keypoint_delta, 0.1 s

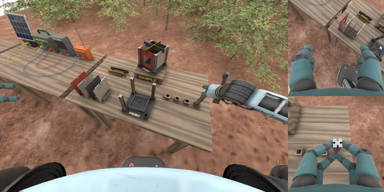R 364 419 340, 22 76 62, 94 0 -33, 13, tips 19 -11 130, 19 18 130, -19 5 130, -19 -5 130. L -439 213 149, -14 80 58, 95 -5 31, 112, tips 19 66 131, 19 -66 131, -19 -66 131, -19 66 131. Base. Camera 595, 0 80 60, 100 0 0

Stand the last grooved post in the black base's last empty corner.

R484464503493500499470500512t500524485i500461475m500466472r500534472 L499500499501500501501500501 B500500500
